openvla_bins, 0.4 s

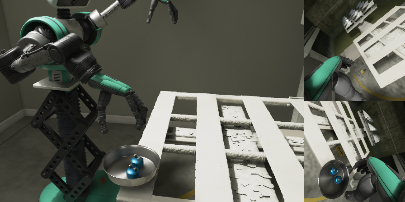R -74 62 624, 10 99 5, 98 -11 15, 66, tips 15 6 125, 21 88 126, 4 88 125, -12 88 121, -28 90 109. L 43 -359 1142, 0 93 38, -99 -6 16, 96, tips 15 12 123, 21 -106 124, 4 -106 125, -13 -107 122, -28 -104 102. Camera 431, 0 -93 -38

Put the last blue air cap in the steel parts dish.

125 121 130 128 128 128 176 128 128 128 128 128 128 128 128 128 128 128 128 128 128 128 128 128 128 128 128 128 255 128 128 128 128 128 128 128 128 128 128 128 128 128 128 128
